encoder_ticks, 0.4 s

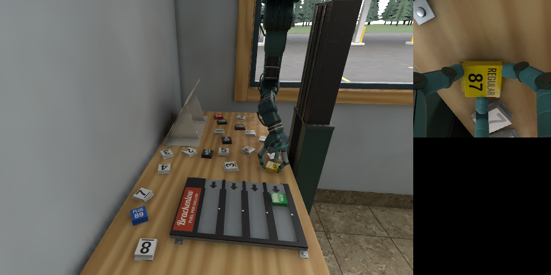R joints -82 -33 125 30 -64 128, 52 159 23, 0 0 -100, 60 -80 0, 50, tips 0 -35 152, 31 18 152, -26 15 151. Torso joints 812. Base. Camera 227 975 573, 12 -88 -47, -99 -13 -1
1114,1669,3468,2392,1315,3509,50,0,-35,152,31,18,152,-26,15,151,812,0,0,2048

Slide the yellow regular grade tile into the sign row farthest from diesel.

1353,1788,3511,2477,1018,3347,36,0,-22,149,15,9,147,-16,9,148,812,0,0,2048
